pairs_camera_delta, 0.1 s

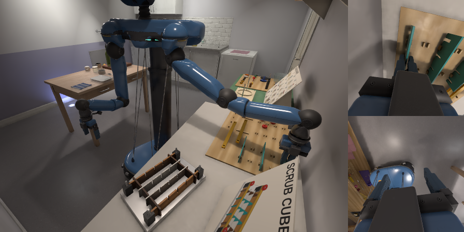R -545 125 1066, -1 85 52, -90 -24 37, 94. L 493 203 708, -1 85 52, -86 -27 43, 12. Base. Camera 1400, 1 -85 -53

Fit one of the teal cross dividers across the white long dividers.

R: position x=+0 y=+0 z=+0 | L: position x=+0 y=+0 z=+0 grip=-12 | base forward=+0 left=+0 turn_left=+0.0
